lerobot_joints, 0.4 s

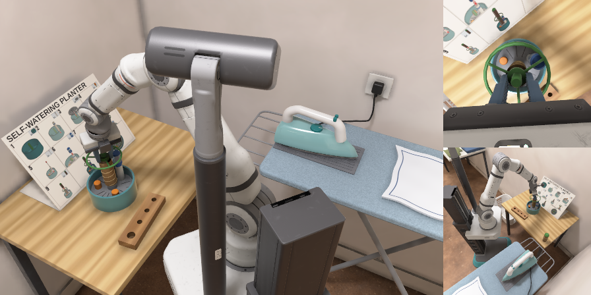R joints -35 24 111 -11 34 37, 511 282 189, 22 3 -97, 11 -99 0, 30. Torso joints 481. Base. Camera -537 329 1107, 68 -29 -67, -40 -91 -1
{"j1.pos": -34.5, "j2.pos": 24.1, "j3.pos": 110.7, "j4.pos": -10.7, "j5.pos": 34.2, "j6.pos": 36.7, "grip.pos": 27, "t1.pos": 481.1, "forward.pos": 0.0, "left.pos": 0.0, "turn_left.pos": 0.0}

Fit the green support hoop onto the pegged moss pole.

{"j1.pos": -34.6, "j2.pos": 24.5, "j3.pos": 110.8, "j4.pos": -11.1, "j5.pos": 33.6, "j6.pos": 37.5, "grip.pos": 37, "t1.pos": 481.1, "forward.pos": -0.1, "left.pos": 0.0, "turn_left.pos": 0.0}
